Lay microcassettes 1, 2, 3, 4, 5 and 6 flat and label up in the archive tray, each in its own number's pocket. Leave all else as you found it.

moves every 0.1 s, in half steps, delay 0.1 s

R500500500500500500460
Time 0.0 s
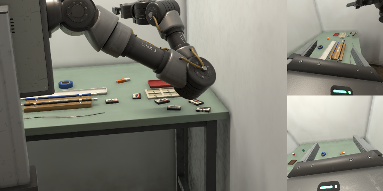C519 R485564683473507596596497527110e532601580 L352599661591507541537534413110e270619579

R511508493494502500460
R528524483484506499460
R548544471473510498460
R561566462467514499471
R568582460463516499500
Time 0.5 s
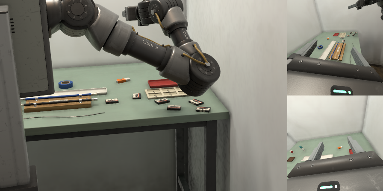C519 R493572678479523595598500521063e535596573 L352599661591507541537534413110e270619579

R566592461463516499500
R560596466463516499500
R555600468461516499500e514466460
R550604471461516499500e519454466
R546608472461516499500e516460480
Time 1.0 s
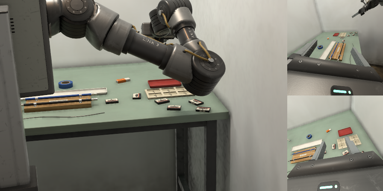C519 R508597669492553584600505507062e537590562 L352599661591507541537534413110e270619579

R541610475461516499500
R538610478463514497500
R535614479463514497500
R533612481463516499500
R528606483463516499500
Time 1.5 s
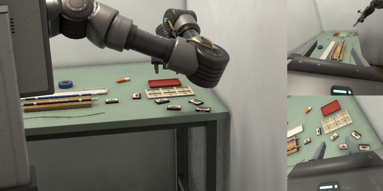C519 R518626663502577563600504492062e539586565 L352599661591507541537534413110e270619579

R523600486461514499500
R517584491465512498500
R514564494473510498500
R508538494484508499500
R504516495
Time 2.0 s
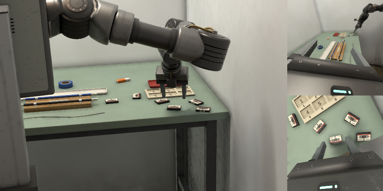C519 R522645661507591541598500482062e542580576 L352599661591507541537534413110e270619579

hold
hold
hold
hold
hold
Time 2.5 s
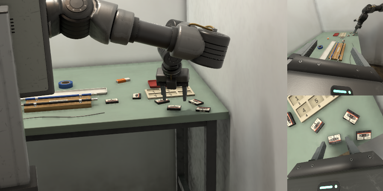C519 R523646660508591540598500481062e542579577 L352599661591507541537534413110e270619579

R499502502
R498518508e500498508
R495534515500498500500e500498515
R497538518
R500530515
R502518509
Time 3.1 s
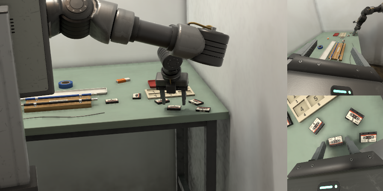C519 R522652663507591540598500482062e542579581 L352599661591507541537534413110e270619579

hold
R500500500
hold
R500500500500500500460
R500500500500500500460
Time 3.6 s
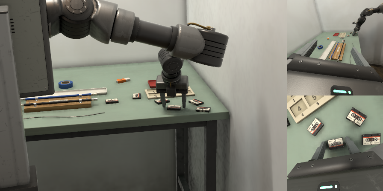C519 R522653664507591540598500482062e542579581 L352599661591507541537534413110e270619579

R500500500500500500460
R500500500500500500460
R500500500500500500490
R500500500500500500490
R500500500500500500490
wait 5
Re493522494
Re488538492
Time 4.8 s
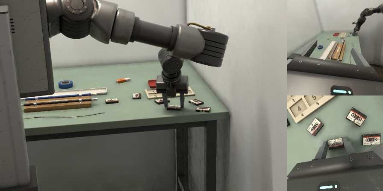C519 R522654664507591540598500482048e541580581 L352599661591507541537534413110e270619579

R498498499e488536492
R498486499500498500500e499504498
R499472504500494500500e507482504
R497466524500490500500e509468526
R495466551500488500500
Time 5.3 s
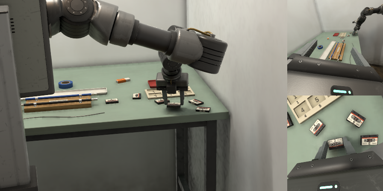C519 R522649666506591540599500485048e541581582 L352599661591507541537534413110e270619579

R494472577500486500500e503454574
R491480593500486500500e497452589
R493486588500488500500
R495490572502490501500
R496492563502492501500
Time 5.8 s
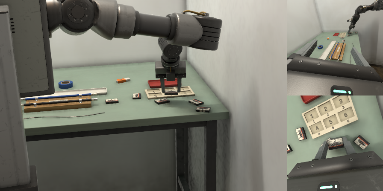C519 R521644686502591540600500496048e540571601 L352599661591507542537534413110e270619579

R496498570502492501500
R492502583500490500500
R489506593501486498500
R488508597501486498500
R490510583501488498500
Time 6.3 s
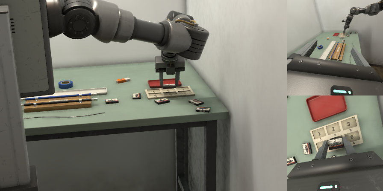C519 R520645704498591541600500505048e532581614 L352599661591507541537534413110e270619579

R492512562502488499500
R497514537502492499500
R502516515
R501514502500500500500
R500510500
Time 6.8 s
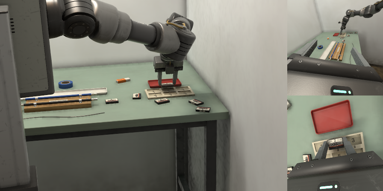C519 R519649716495591541599500512048e523585627 L352599661591507541537534413110e270619579

R500506500
hold
R498502499
hold
hold
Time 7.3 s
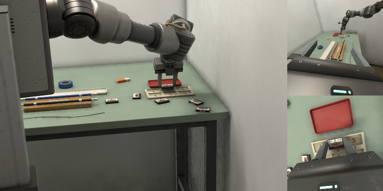C519 R519650716495591541599500512048e522585627 L352599661591507541537534413110e270619579

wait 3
R502500499
R505502497
R505502497
R502504499
R502506499
R501510498
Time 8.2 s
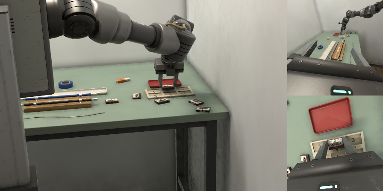C519 R519651715495591541599500512048e522585627 L352599661591507541537534413110e270619579

R500508500
R500506500500500500510
R500502500500500500506
hold
hold
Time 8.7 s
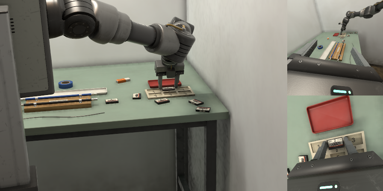C519 R520652715495591541599500512054e522586627 L352599661591507541537534413110e270619579

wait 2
R500486500500508500500
R502474499500518500500
R511466484500530500500
R520470466500538500507
R529476450500542500500
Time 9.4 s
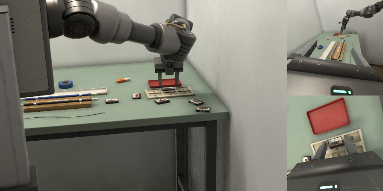C519 R521647713501591541600500497054e525584624 L352599661591507541537534413110e270619579

R535482439502542501500
R539490432500542500500
R540494430500542500500
R539498432500542500500
R539500432500542500500e532456462
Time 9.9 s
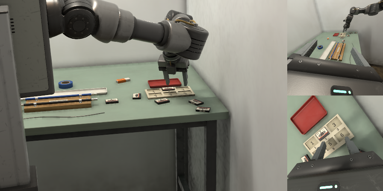C519 R530644697517591538592500460061e534579611 L352599661591507541537534413110e270619579

R538502434500542500500
R539504432500542500500
R536506434500542500500
R533510439500540500500
R527512450500536500500
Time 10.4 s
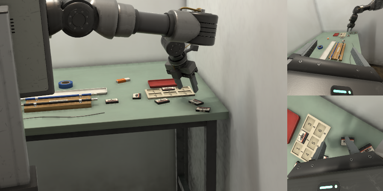C519 R539645681530591530571500430061e540567604 L352599661591507541537534413110e270619579

R521514465500532500500
R510508482
R502504492498506499500
R501500498
hold
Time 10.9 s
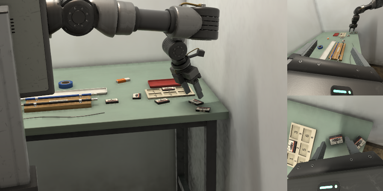C519 R542647674535591525558500418061e540567603 L352599661591507541537534413110e270619579

R500500500500500500500
R504508501
R509522505
R512530508
R510528507
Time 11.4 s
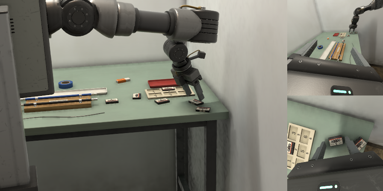C519 R544651675535591524558500418061e540570603 L352599661591507541537534413110e270619579

R507520504
R503510503
hold
hold
R500500500
R500500500500500500460
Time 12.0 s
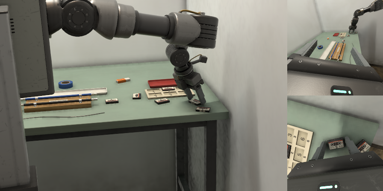C519 R545654676535591524558500418061e539572603 L352599661591507541537534413110e270619579

R500500500500500500460
R500500500500500500460
R500500500500500500460
R500500500500500500490
R500500500500500500490
R498500499500500500490
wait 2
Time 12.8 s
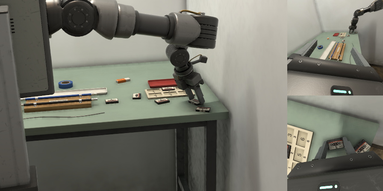C519 R545654676535591524558500418048e539572603 L352599661591507541537534413110e270619579

hold
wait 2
R502486501500492500500
R499472502500482500500
R490462512500472500500
R477464520500464500500
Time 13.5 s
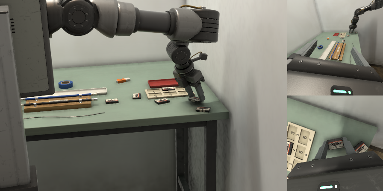C519 R544649677532590528566500425048e541565603 L352599661591507541537534413110e270619579

R469470535500458500500
R462478543500456500500
R459488546499458502500
R459492546501458502500
R459496546502458501500
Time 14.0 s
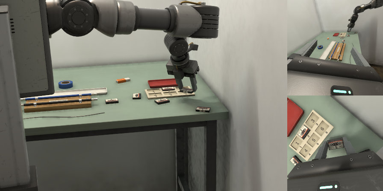C519 R535644687519591537589500454048e540566604 L352599661591507541537534413110e270619579

R460498544501458498500
R458502544500458500500
R458504544500458500500
R460508542502458501500
R463512539502460501500
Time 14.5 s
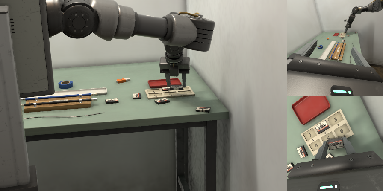C519 R525645698504591542599500490048e536576610 L352599661591507541537534413110e270619579

R470514531500464500500
R477516520500470500500
R488516511500482500500
R497516503
R500512500
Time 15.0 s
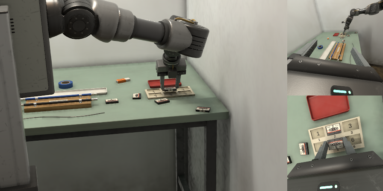C519 R520649703495591542599500511048e532580614 L352599661591507541537534413110e270619579

R501508498
R500504500
hold
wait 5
R501502498
R501506498500498500500
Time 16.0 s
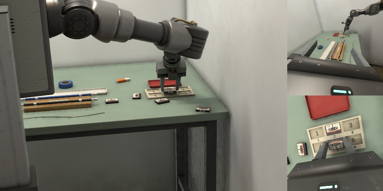C519 R521650703495591542599500511048e532581614 L352599661591507541537534413110e270619579

R501508498
R500508500
R500506500
R500504500502500501510
R500502500502500501506
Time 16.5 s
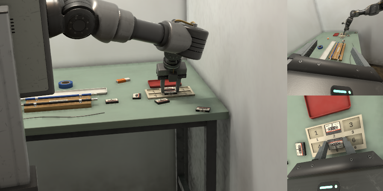C519 R521652703495591542599500512048e532582614 L352599661591507541537534413110e270619579

hold
hold
hold
hold
R501500498
hold
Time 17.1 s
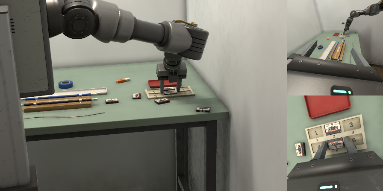C519 R521652703495590543599500512054e532582613 L352599661591507541537534413110e270619579

hold
hold
R500488500498502499500
R496474499498504499500
R474466496500508500500
R445468490498508499490
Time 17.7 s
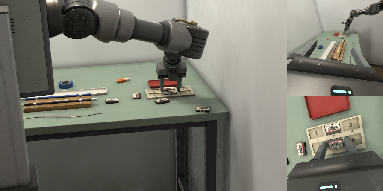C519 R520649703496591542600500510054e533580614 L352599661591507541537534413110e270619579

R417476486498508499500
R399484482498508499500
R391496480498510499500e476514532
R401504483498510499500e478500537
R422510487498508501500e480498534
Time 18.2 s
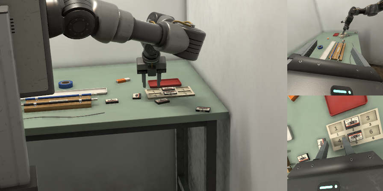C519 R497645699500591542600500502044e528582620 L352599661591507541537534413110e270619579

R445512490498506501500e484500526
R471508493
hold
hold
R500500500
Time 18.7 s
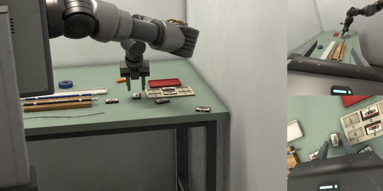C519 R487647697501591540600500498044e526582623 L352599661591507541537534413110e270619579

hold
R501508504
R501522511
R500532513
R501530511
R500520508
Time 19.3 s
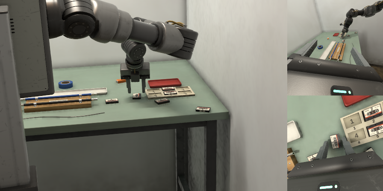C519 R488651699501591540600500498044e525584624 L352599661591507541537534413110e270619579

hold
R499502502
hold
R500500500500500500460
R500500500500500500460
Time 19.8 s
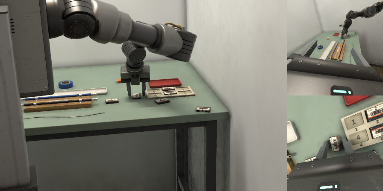C519 R488654700501591540600500498044e524586624 L352599661591507541537534413110e270619579

R500500500500500500460
R500500500500500500461
hold
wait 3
R501486498500508500500
R502474499500518500500
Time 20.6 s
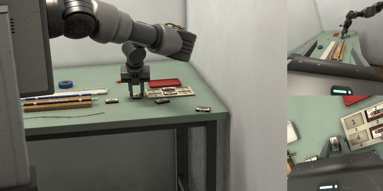C519 R488654700501592540600500497031e524586624 L352599661591507541537534413110e270619579

R505468504500528500500e494480521
R510470509500534500500e491472529
R515476513500538500500e488468532
R519484512500540500500e484474533
R521490513501540498500e481474534
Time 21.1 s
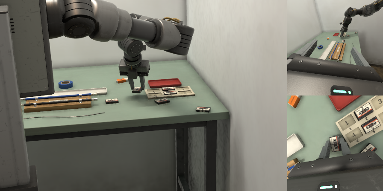C519 R490647702511591539596501470031e522580631 L352599661591507541537534413110e270619578

R521494515501540498500e481474534
R521496515500540500500e480474534
R521498515500538500500e478478531
R521498515500538500500e476476532
R519498514500540500500e473474534
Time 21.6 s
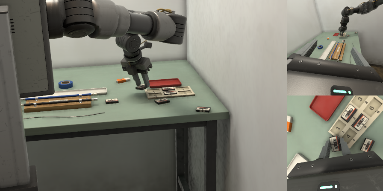C519 R496646705524591533580500439031e517573639 L352599661591507541537534413110e270619579

R519498512500540500500e471472535
R519500512500540500500e469474535
R521500513500540500500e467476534
R521498513500540500500e465476533
R519500512500538500500e463478533
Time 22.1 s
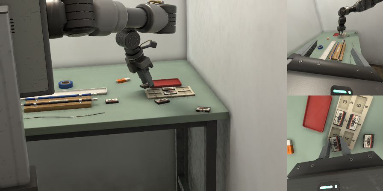C519 R501646709534591522553500415031e509567647 L352599661591507541537534413110e270619579

R517502511500538500500e461478532
R517504511500538500500e459478532
R516504511500538500500e455482532
R512506508500534500500e455488531
R508508507501528498500e463494520
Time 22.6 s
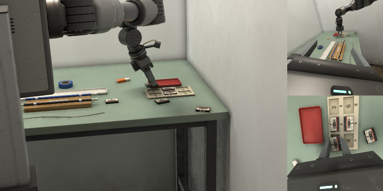C519 R505647712539592509522500402031e499562655 L352599661591507541537534413110e270619579

R506510502501518498500e472498517
R502512501e485500508
R500512500e493500504
R500508500e498496499
R501504498e500496500
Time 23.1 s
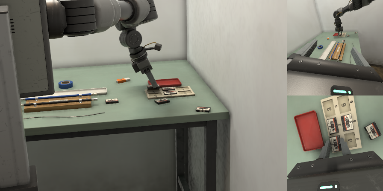C519 R506650712541591505511500401031e495562658 L352599661591507541537534413110e270619579

Re500492500
R500502500
hold
R500500500
hold
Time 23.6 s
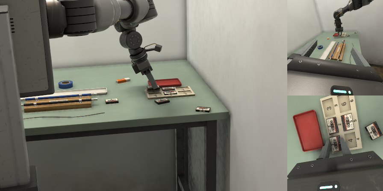C519 R506650712540591505511500401031e494561658 L352599661591507541537534413110e270619579

hold
R501502498
R501504498
R501508498
R500508500
R500508500
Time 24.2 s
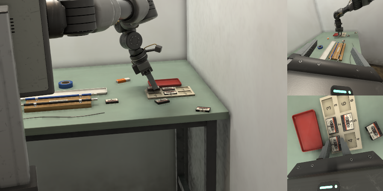C519 R506651712540591505511500401031e494561658 L352599661591507541537534413110e270619579

R498506499500500500510
R498502499500500500506
R500500500
hold
hold
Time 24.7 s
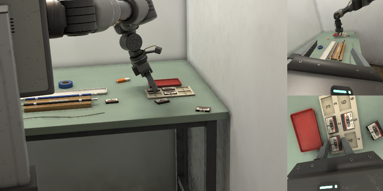C519 R506652712540591505511500401037e494562658 L352599661591507541537534413110e270619579

hold
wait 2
R500488500500504500500
R502474494500508500500e502474501
R515466477500512500500e521464492
R532468455500514500507e544458480
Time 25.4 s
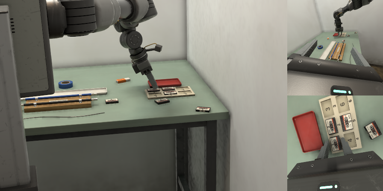C519 R507648710541591503507500400037e495558658 L352599661591507541537534413110e270619579

R552476430500516500500e567462466
R565484415500518500500e579468453
R570490406498518499500e584482443
R570494406498518499500e580490436
R567498407500516500500e576498433
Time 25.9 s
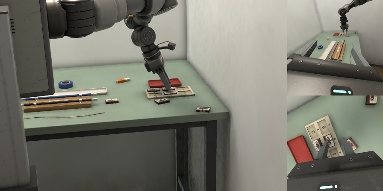C519 R521644692541591497493500400044e511552648 L352599661591507541537534413110e270619579

R567500409500518500500e572496432
R567502407498518499500
R569504408498518499500
R566506411500516500500
R560510418500516500500
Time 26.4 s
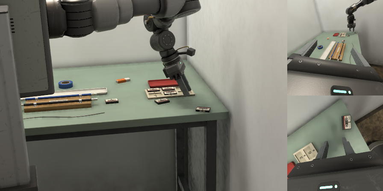C519 R539645666541591491477500403044e531552626 L352599661591507541537534413110e270619579

R547514433498516499500
R532514455499512498500
R517508478501508498500
hold
hold
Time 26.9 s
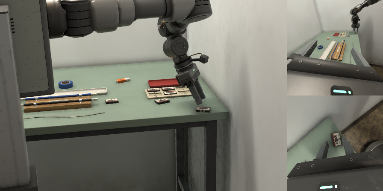C519 R547647656540591487468501405044e536553617 L352599661591507541537534413110e270619579

hold
R507514498
R512530493
R514532494
R512524495
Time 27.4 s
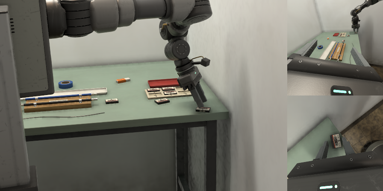C519 R549652655540591487468500405044e535554618 L352599661591507541537534413110e270619579

R507514498
hold
R500502500
hold
R500500500500500500460
R500500500500500500460
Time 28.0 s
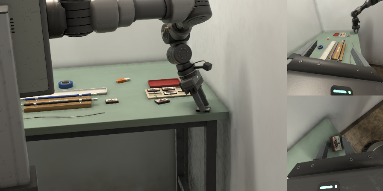C519 R550654655540591487468500405044e535555618 L352599661591507541537534413110e270619579

R500500500500500500460
R500500500500500500468
hold
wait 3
R500486500500496500500
R499470504500492500500
